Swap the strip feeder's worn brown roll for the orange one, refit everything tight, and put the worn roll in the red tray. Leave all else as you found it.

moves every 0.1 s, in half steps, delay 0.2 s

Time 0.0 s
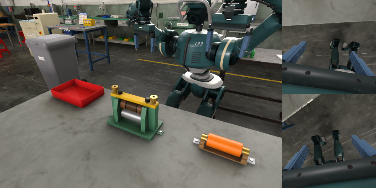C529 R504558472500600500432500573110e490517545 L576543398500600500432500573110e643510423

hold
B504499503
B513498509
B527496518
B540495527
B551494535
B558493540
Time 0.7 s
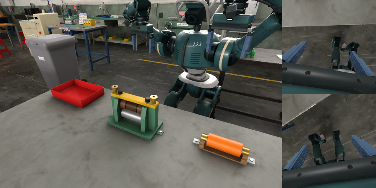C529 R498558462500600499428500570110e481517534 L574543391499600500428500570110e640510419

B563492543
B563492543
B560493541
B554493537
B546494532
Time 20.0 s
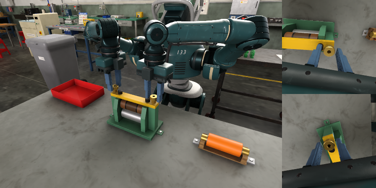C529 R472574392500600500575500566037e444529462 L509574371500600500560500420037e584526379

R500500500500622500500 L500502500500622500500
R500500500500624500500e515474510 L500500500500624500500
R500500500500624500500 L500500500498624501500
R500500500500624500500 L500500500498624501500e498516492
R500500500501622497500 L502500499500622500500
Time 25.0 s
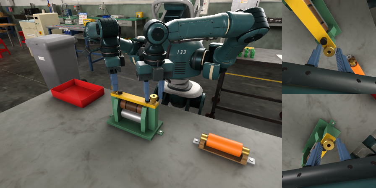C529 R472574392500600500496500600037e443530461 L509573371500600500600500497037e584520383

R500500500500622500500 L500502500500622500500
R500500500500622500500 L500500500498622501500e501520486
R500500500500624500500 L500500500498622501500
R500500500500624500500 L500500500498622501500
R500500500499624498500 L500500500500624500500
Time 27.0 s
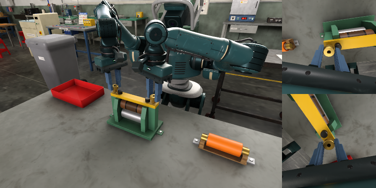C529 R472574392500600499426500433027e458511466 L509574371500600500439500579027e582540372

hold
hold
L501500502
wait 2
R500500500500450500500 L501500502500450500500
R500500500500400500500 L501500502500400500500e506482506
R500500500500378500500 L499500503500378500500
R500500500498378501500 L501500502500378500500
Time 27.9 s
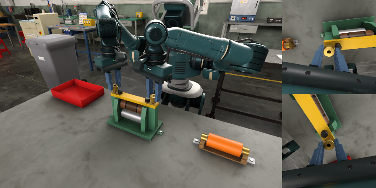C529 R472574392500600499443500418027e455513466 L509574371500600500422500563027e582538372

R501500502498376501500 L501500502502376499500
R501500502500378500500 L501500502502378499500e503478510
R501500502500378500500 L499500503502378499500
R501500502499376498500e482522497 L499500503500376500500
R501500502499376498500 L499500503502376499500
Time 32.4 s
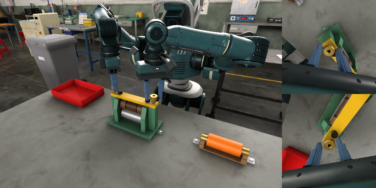C529 R472573392501600499505499400037e456513466 L509573372499600499400499503036e583537373

R500500500502614499463 L498500501500614500463
R500500500500572500500 L500500500500574500500
R500500500500528500500
hold
R500500500500492500500 L498500501500492500500
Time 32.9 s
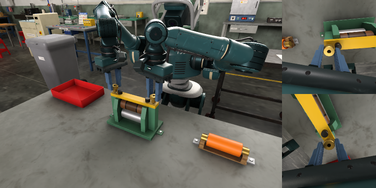C529 R472573392500600499426499433027e458511466 L509573372500600500438500579026e582540372

R500500500500450500500 L498500501500450500500e506474510
R500500500500404500500 L498500501500404500500
R500500500499380498500 L498500501500380500500e507470512
R500500500500378500500 L498500501500378500500
R501500502498378501500 L500500500500378500500
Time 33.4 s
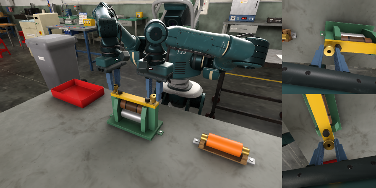C529 R472573392500600500463500407026e454515465 L509573372500600500410500544026e583535374

R501500502500376500500 L500500500500376500500e504478511
R501500502500376500500 L500500500500376500500
R499500503499378498500e482522497 L500500500500378500500
R499498503500378500500 L500500500502378499500
R499498503500376500500 L501500502503376501500e504476514
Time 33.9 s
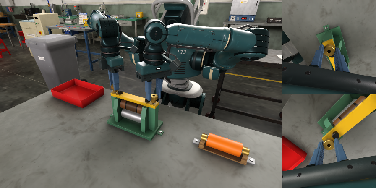C529 R472573392500600499567500426026e448522464 L509573372500600499421499438026e584529377

R499498503500376500500 L503500501502376499500
R499498503500378500500 L501500502502378499500
R499498503500378500500 L501500502502378499500
R499498503500378500500e490518494 L502500503502376499500
R498498501500376500500 L502500503502376499500
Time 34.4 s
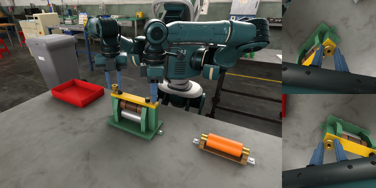C529 R473573392500600499596500528026e444529462 L509573371500600499521499402026e584523381

R498498501498376501500 L502500503503378501500
R498498501498378501500 L500500504503378501500
R498498501498378501500e495516496 L500500504503378501500
R498498501498378501500 L500500504503378501500
R498498501498378501500 L500498504503378501500
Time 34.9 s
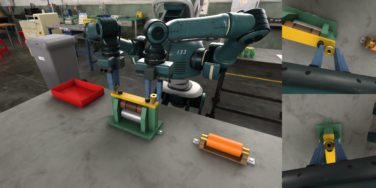C529 R473573392500600500517500599026e442534460 L509573371500600498597500477026e584517385

R498496501498376501500 L499496505503376501500
R498494501500376500500e497510495 L499494503503376501500e496482516
R498494501500378500500e502494499 L498492504503378501500e497488511
R498494501500386500500e504490502 L498492504503386501500
R498496501498426501500 L498496504500428500500
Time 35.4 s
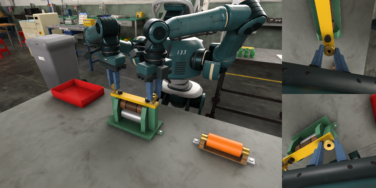C529 R473573392501600499419501558026e441537459 L509573371500600499563501577026e583512390

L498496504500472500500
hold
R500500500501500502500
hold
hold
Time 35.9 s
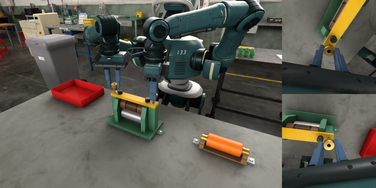C529 R472572392501600499402501518026e441536459 L509572371500600499524501597026e582511393

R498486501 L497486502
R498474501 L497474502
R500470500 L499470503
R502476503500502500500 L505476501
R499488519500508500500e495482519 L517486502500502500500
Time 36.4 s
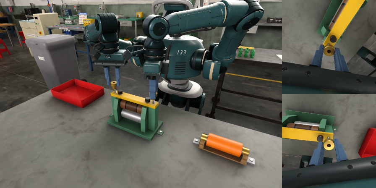C529 R472569393500600499402500518027e442535458 L509569372500600499525501597027e582510393

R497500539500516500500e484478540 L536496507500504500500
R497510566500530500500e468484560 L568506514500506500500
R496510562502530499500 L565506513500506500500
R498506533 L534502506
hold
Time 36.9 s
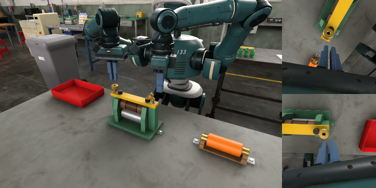C529 R472568402500600499406500533000e437531468 L519567374500600499528501596000e594508394

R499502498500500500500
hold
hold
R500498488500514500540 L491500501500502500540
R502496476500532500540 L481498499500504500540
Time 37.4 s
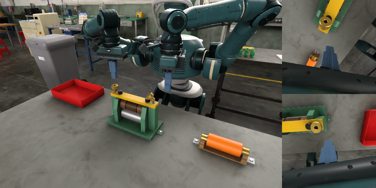C529 R472568404500600499407500537000e437531469 L521567374500600499528501596000e594508394

R504492459500554500540 L466496497500508500540
R505490449500568500540 L454496496500510500533
R504490454500560500500 L447494496500512500500
R502494467500542500500 L450494497500512500500
R500496484500522500500 L460496498500510500500
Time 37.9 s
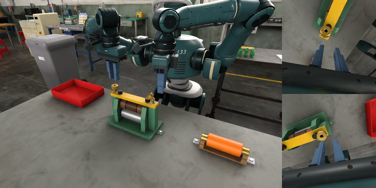C529 R472566395500600500429500571029e443529462 L513566373500600499534501594035e585509393

L474498499500506500500
R500500500 L488498500
hold
hold
hold
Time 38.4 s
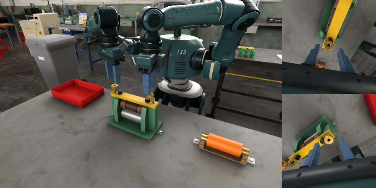C529 R472566392500600500440500580047e445528460 L506565373500600500540500592046e579511393

hold
hold
L501500497
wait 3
R500506500500502500493 L500508500500500500497
R500514500 L500516500500500500497
R500526500e493504504 L499528498
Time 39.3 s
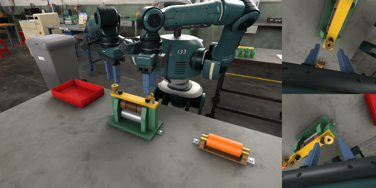C529 R472566392500600500440500580047e445528460 L506565373500600500540500592046e579511393

R502532499e493506504 L499536498500498500500
R503528501 L500532500
R503520501500500500460 L500522500500498500460
R500510500 L500510500500500500460
L500504500500500500466
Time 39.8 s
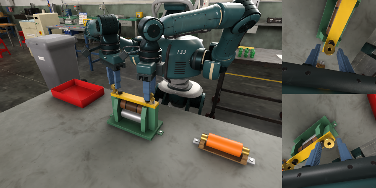C529 R473572392500600500441500580035e443530461 L506573373500600500539500592038e579512391

hold
R499502498499494498500
R499502498499466498500 L500494500
R499502498498436501500 L500488500
R500502500498420501500 L500478500
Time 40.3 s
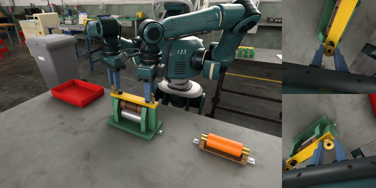C529 R473573392500600500437501578027e443531460 L506573373500600500539500592026e579512391

R502500499500414500500e496510498 L500474500
R502496499500414500500 L500474500
R502492499500420500500 L500478500
R503492501500448500500 L500486500
R503492501 L500494500
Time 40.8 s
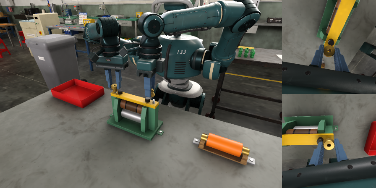C529 R473573392500600500402500519028e442534459 L506568373500600500539500592026e579511392

hold
hold
R500492500499500498500 L515502503502502503500
R500486500 L535502505503504505500
R501480502 L560500507505504509500
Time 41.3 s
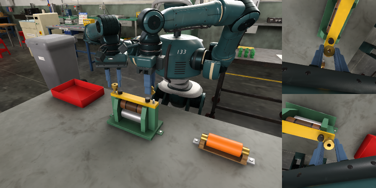C529 R473572392500600500400500503027e442534459 L506567373500600500539500592026e580511392

R501478502 L577502509509506511500
R500476500 L587506510508506514500
R501478502501502502500 L585510511509508516500
R499490519501508502500 L576524512511506519500e612548477
R497500539500516500500 L567540508515506522500e608566475
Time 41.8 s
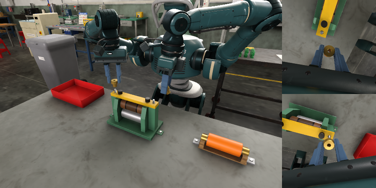C529 R473566392501600499400501503027e443532459 L524568375490599505543500590026e606513390

R491510565500530500500 L560554507516504523500e604578480
R492520586500544500500 L553562509516504528500e600596482
R495542584500560500500e459504572 L551566508517504529500e599604491
R500564569501572497500e466510561 L551566505517504529500e594612503
R503584554501580497500e471516546 L551564505517504529500e588612516
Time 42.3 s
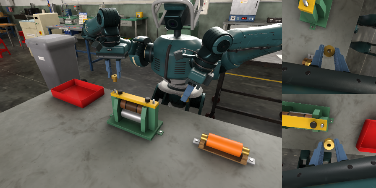C529 R472569407499600498404500529027e434532473 L540581377468593519548498588026e634535385

R505594548502586499500e474522538 L554564506515504530500
R505596545502588499500e479522531 L550562506514502529500
R506592543502584499500e481522527 L544558505512502525500
R506576534499566498500e486520520 L532546503509502516500
R502560524500546500500e490518510 L519534501505500509500
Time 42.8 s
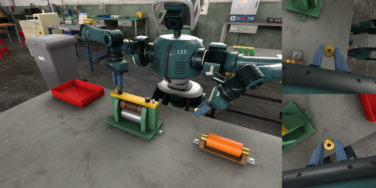C529 R473592421500600499450500586027e428537483 L554598378446577533551499586026e654560393

R500542512500524500500e495512503 L507526500502500503500
R500528504 L500522500
R500518500 L500516500
R500512500 L500510500
hold
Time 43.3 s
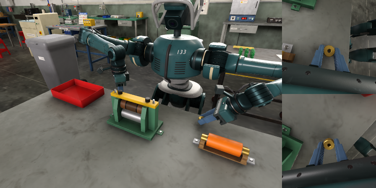C529 R473604425500600499476501597027e426541484 L557606379442573536552500585026e656564395

hold
L500504500
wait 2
R499500498
R499502498500500500515 L500504500500500500515
hold
R500502500
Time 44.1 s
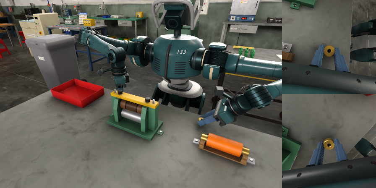C529 R473606425500600499476501597032e426541484 L557607379441573536552500585032e656564395

hold
R500500500 L500498500
R501490502 L503490498
R502476499500502500500 L508482493
R503454494500508500500 L515468489
R508436486500516500504 L518458487
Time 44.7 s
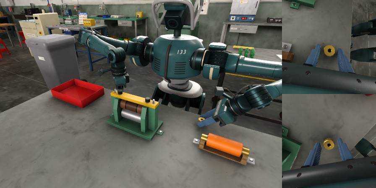C529 R473605425500600499476501597042e427540484 L558606378441573536552500585041e656564396

R515420478500530500500e524456486 L520456482497500495500
R520410467500540500500e533448477 L519458473492500486531
R525406460500546500500e539446471 L515464454484500472500
R527412455500548500500e545450465 L512468440478500462500
R528434440500544500500e548458451 L510472430473500453500
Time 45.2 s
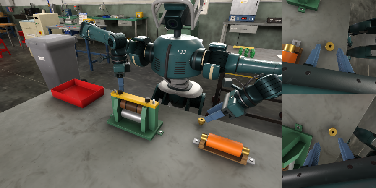C529 R477585420500600499500501600046e433529480 L563595373446578532552500586048e654561394

R532456424500536500500e554470437 L511478422472500451500e437436455
R535476408500530500500e558480425 L510494413470500452500e432442458
R535490401500528500500e562492420 L513508410471500454500
R536494398499526498500e569500419 L511512422476500463500
R534496402499524498500 L508512445484500472500
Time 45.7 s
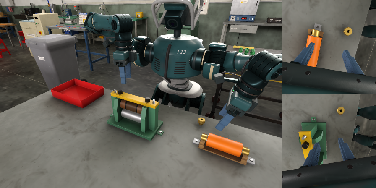C529 R485571401500600500535500594046e448522463 L565590353483598510551500586072e638545383

R530496423498520501500 L505508472492500486500
R520498447498514501500
R509500472
hold
hold
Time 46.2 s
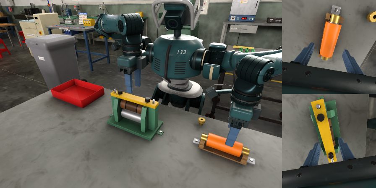C529 R493570381500600500551500586046e462524449 L567592343500600501551499586072e632542380

L500500500
hold
R497512502
R493526504
R491542505
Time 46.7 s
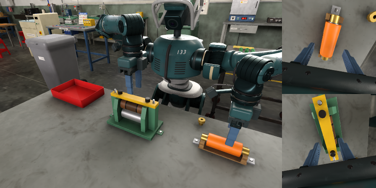C529 R492571381500600499551501586046e461524449 L567592343500600501551500586072e632542380

R493550504500502500500
R497546502
R500532500500500500460
R500516500500500500460
R500504500500500500460
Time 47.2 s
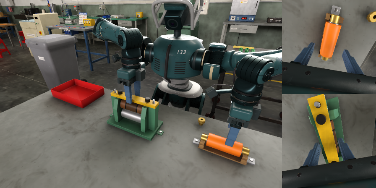C529 R491582381500600499552501586043e457528449 L567592343500600501551500586072e632542380

R498500501500500500466
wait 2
R500498500
R500486500
R500474500
R500458500
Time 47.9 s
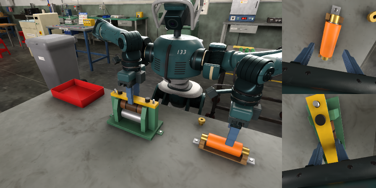C529 R491582381500600499551501586030e457528449 L567592343500600501551500586072e632542380

R500450500
R500448500
R502458503
R510476517e503480512 L500500500
R522492534e492480523
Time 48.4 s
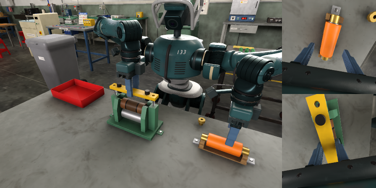C529 R491572381500600499552500586030e460525450 L567592343500600501551500586072e632542380

R535498561e483476535
R546504580
R546520580
R540542565
R528572544
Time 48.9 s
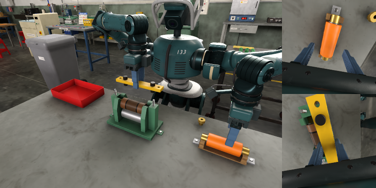C529 R499572395500600499552501586030e455519458 L567592343500600501551500586072e632542380

R518592531e487518494
R514600524e492522486
R513594523e494524482
R510576517e497522483
R506554510
